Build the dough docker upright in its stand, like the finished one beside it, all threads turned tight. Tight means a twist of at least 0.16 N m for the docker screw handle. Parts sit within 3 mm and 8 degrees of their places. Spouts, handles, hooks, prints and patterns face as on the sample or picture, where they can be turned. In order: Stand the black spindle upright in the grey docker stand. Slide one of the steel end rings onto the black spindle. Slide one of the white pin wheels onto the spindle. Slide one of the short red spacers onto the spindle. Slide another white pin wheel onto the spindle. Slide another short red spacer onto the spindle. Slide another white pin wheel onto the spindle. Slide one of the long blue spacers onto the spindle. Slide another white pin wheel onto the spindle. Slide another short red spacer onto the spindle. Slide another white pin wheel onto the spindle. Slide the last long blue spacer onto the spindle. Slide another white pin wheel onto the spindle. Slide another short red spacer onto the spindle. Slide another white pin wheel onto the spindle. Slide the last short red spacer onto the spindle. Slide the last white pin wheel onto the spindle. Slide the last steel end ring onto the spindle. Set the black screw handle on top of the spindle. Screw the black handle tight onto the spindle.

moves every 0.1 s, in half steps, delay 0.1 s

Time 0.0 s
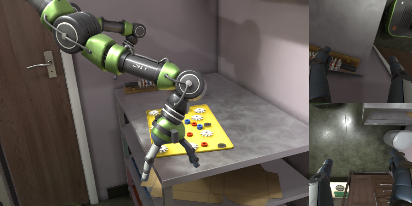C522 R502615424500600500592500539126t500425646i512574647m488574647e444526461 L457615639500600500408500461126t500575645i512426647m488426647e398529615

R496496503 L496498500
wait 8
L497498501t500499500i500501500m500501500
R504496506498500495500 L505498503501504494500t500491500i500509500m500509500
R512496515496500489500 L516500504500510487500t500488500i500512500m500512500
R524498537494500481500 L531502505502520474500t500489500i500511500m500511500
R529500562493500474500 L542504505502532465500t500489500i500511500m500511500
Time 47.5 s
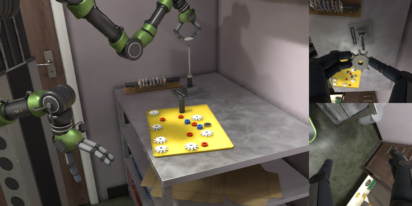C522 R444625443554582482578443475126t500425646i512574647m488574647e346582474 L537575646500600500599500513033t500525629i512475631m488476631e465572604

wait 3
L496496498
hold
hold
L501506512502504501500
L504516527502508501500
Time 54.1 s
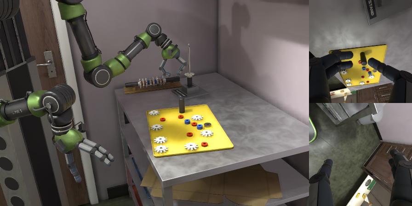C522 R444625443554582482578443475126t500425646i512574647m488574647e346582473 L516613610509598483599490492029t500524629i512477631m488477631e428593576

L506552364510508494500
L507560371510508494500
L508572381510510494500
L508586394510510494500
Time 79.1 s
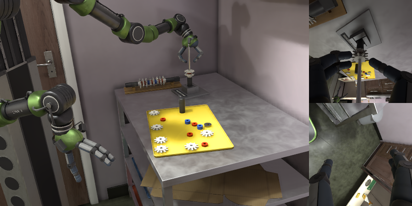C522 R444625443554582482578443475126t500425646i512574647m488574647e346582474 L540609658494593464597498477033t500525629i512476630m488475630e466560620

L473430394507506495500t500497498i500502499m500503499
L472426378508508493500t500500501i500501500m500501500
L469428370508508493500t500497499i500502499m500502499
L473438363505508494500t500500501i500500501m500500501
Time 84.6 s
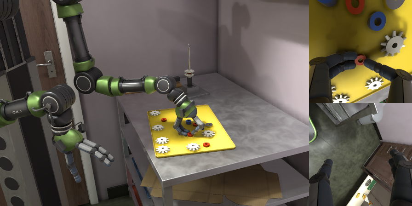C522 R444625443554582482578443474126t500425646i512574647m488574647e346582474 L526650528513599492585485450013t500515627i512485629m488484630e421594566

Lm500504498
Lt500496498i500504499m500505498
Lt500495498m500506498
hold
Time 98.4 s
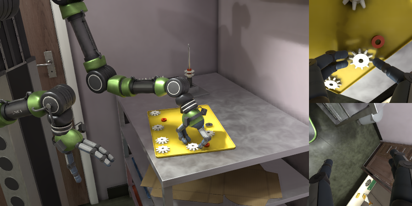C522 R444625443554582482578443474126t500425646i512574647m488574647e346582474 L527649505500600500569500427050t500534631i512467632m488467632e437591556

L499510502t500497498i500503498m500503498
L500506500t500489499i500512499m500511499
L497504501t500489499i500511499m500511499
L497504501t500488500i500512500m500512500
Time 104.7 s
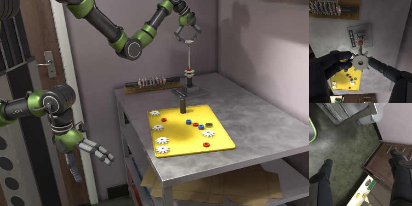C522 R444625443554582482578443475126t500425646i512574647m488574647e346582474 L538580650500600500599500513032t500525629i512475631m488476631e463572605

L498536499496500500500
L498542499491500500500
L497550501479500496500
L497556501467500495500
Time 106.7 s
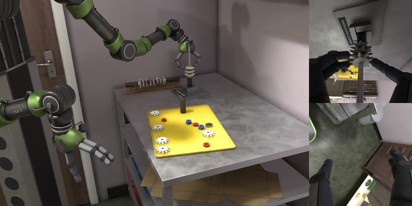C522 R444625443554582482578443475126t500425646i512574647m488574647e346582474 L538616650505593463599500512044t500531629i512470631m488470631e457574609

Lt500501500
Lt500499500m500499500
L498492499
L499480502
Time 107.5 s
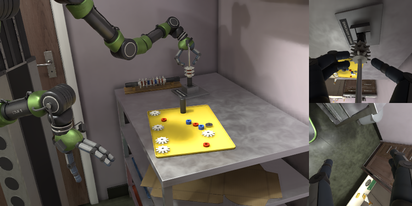C522 R444625443554582482578443475126t500425646i512574647m488574647e346582474 L538611655505593463599500512040t500529630i512472631m488472631e458571612

L489472553500502500500t500499500i500501500m500501500
L490474524503504499500t500496498i500502499m500503499
L491468491504512497500t500499500i500501500m500501500
L490454457506522496500t500496498i500503499m500502499
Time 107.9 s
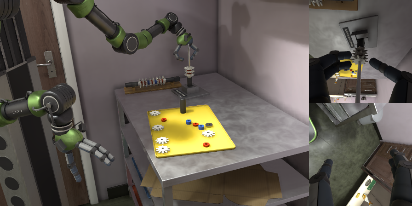C522 R444625443554582482578443475126t500425646i512574647m488574647e346582474 L536607661505593463599499510033t500526629i512475630m488475630e459568616

L497444427507532495500t500500501i500501500m500501500
L506440400508540493500t500497499i500502500m500502500
L517444381508546493500t500500501i500500501m500501500
L525452369508550493500t500497499i500502500m500502500
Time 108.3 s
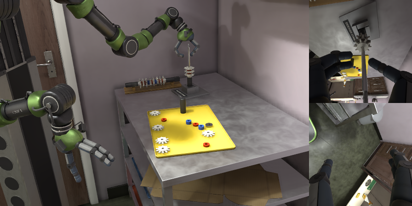C522 R444625443554582482578443474126t500425646i512574647m488574647e346582474 L537599650502594466600496494030t500524629i512476630m488476630e459571612

L533462364508550493500t500501501i500500501m500500501
L534472361508550493500
L533482358509550491500
L532490357509550491500
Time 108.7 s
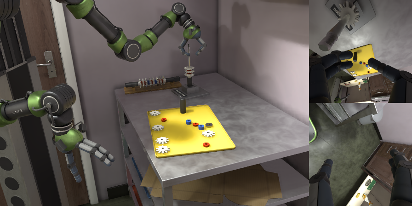C522 R444625443554582482578443475126t500425646i512574647m488574647e346582474 L543593626496596473593493463030t500524629i512476631m488477631e463574602

L525500356509550491500
L516512356509550491500
L506526360509550491500
L494540365509550491500
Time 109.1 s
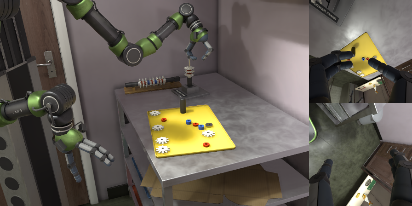C522 R444625443554582482578443475126t500425646i512574647m488574647e346582474 L547595603494598480578492438031t500524629i512476631m488477631e465577591

L480556371508550493500
L468572381508550493500
L458584392506550492500
L453594402507550490500
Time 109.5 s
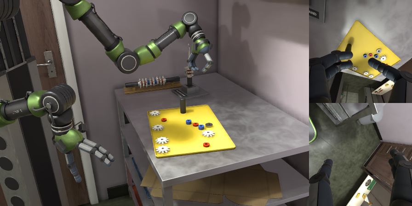C522 R444625443554582482578443475126t500425646i512574647m488574647e346582474 L543605583493599486558493419031t500524629i512476631m488477631e459582581

L449600410509550491500
L447604415509550491500
L446608421509550491500
L447610424509550491500
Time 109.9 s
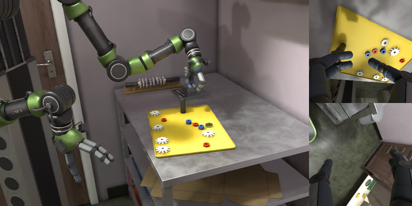C522 R444625443554582482578443474126t500425646i512574647m488574647e346582474 L535622570495600493532495406031t500524629i512476631m488477631e450588574

L448608429509548491500
L453602434508546493500
L460588446507538495500
L471564461504528496500
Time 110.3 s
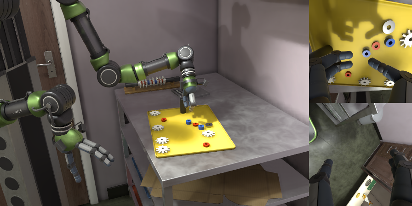C522 R444625443554582482578443474126t500425646i512574647m488574647e346582474 L528637560498600498510498400031t500524629i512476631m488477631e443590571

L481540475502518496500
L490520488
hold
hold
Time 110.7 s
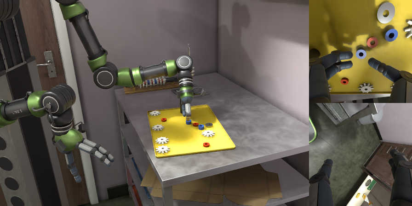C522 R444625443554582482578443474126t500425646i512574647m488574647e346582474 L526644556500600500499500400031t500524629i512476631m488477631e440591569

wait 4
L499498502
hold
hold
L501506498500508500500
L504516497500514500500
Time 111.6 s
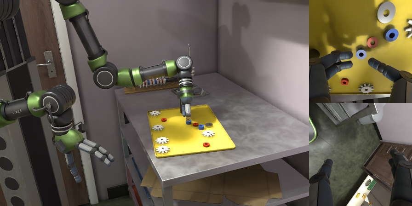C522 R444625443554582482578443474126t500425646i512574647m488574647e346582474 L526644556500600500499500400031t500524629i512476631m488477631e440591569

L506524496500518500500
L506528496500516500500
L504528497
L501524498
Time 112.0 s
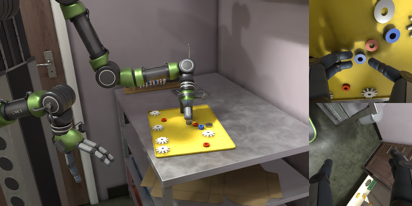C522 R444625443554582482578443474126t500425646i512574647m488574647e346582474 L527648555500600500490500400031t500524629i512476631m488477631e442591569

L498516499
hold
hold
Lt500497501i500505500m500505500
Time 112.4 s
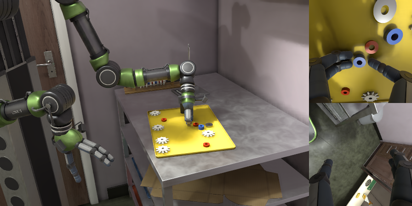C522 R444625443554582482578443474126t500425646i512574647m488574647e346582474 L527650555500600499489499401030t500524629i512476631m488477631e443590569

Lt500490501i500511500m500511500
Lt500499500i500502499m500502499
Lt500496498i500503498m500503498
L496506503t500496498i500504498m500503498
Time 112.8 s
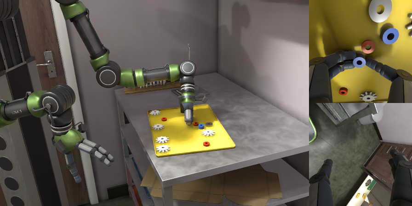C522 R444625443554582482578443474126t500425646i512574647m488574647e346582474 L527650555500600499489499401019t500518628i512482631m488482631e443590569

Li500504499
hold
L497504501
Li500504499m500504499
hold
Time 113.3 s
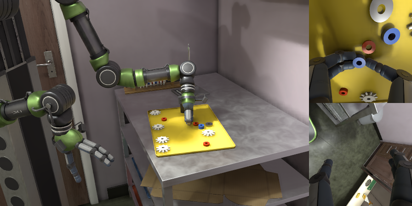C522 R444625443554582482578443474126t500425646i512574647m488574647e346582474 L527651555500600500489500401017t500517627i512483630m488483630e443590569

hold
L497502501
L497498501
L497490501
L497480501
L499468506500494500500
L500456513500486500500
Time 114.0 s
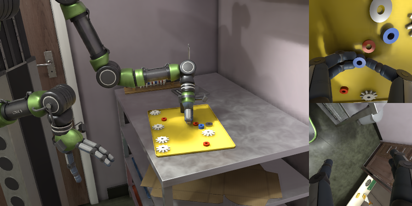C522 R444625443554582482578443474126t500425646i512574647m488574647e346582474 L527648556500600500490500401017t500517628i512483630m488483630e443590569

L502438528500476500500
L502422541500466500500
L503412555500458500500
L507408566500452500500
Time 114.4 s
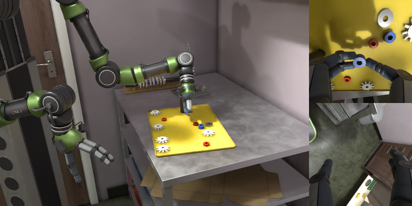C522 R444625443554582482578443474126t500425646i512574647m488574647e346582474 L528639560500600500503500400017t500517628i512483630m488483630e442591570

L508408573500452500500
L510408579500452500500
L508412582502452501500
L508414587502450501500
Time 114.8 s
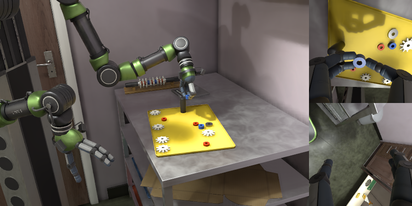C522 R444625443554582482578443474126t500425646i512574647m488574647e346582474 L529625572500600499529499404017t500517628i512483630m488483630e442591572

L509416589502450501500
L510418590500450500500
L510420590500450500500
L510422592501450498500
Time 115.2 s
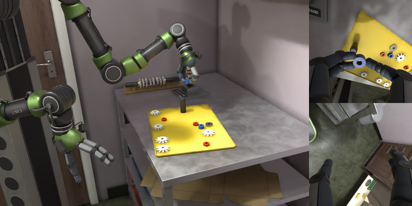C522 R444625443554582482578443474126t500425646i512574647m488574647e346582474 L531612586500600499554500416017t500517628i512483630m488483630e445589577

L510424592503452499500
L509426594502452501500
L510426597500452500500
L510428597500450500500
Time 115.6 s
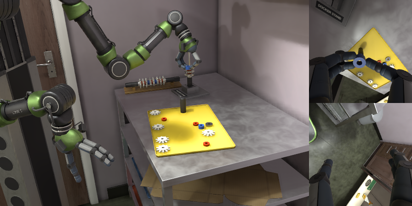C522 R444625443554582482578443475126t500425646i512574647m488574647e346582474 L533600601500600500575500434017t500517628i512483630m488483630e450587582

L510430599500450500500
L510432599502450501500
L510434601503452499500
L510436601503452499500
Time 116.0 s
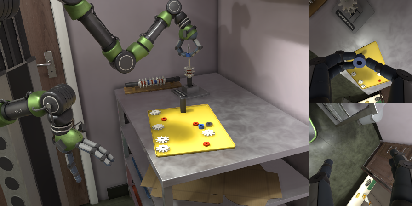C522 R444625443554582482578443475126t500425646i512574647m488574647e346582474 L535589617499600499590500457017t500517628i512483630m488483630e456582590

L510440604501452498500
L510444604500452500500
L510450601500452500500
L509458594502456501500
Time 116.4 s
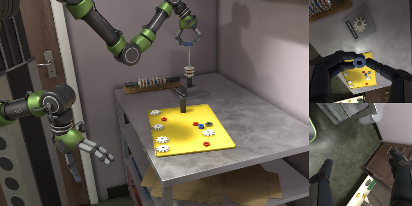C522 R444625443554582482578443475126t500425646i512574647m488574647e346582474 L537579636500600499599500486017t500517628i512483630m488483630e463575600

L507468575503466499500
L504478554503476499500
L501488530
hold
